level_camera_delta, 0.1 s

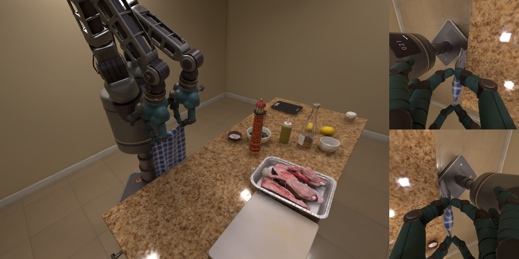R -236 500 760, -25 93 25, -65 -36 67, 0, tips 0 -28 230, 37 124 232, 0 1 231, -37 125 232. L -102 499 877, -23 94 24, 67 33 -67, 0, tips 0 14 232, 37 -125 232, 0 -12 235, -37 -125 232. Camera 1679, -3 53 84, 100 6 0

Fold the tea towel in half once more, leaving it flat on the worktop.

R528518470492500492499t500513495i500500500m500482490r500500500 L529518469493500493500t500483493i500500500m500528486r500500500
